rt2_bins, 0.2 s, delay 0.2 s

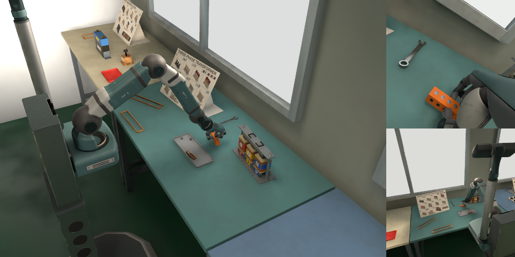R 675 8 874, 5 18 -98, 96 -27 0, 9, tips 18 30 106, 18 63 108, 6 45 63. Base. Camera -128 -1201 1994, 39 71 -59, 87 -49 -1

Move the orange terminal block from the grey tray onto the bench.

0 128 128 123 128 127 129 255 128 127 128 128 128 128 128 128 128 128 128 128
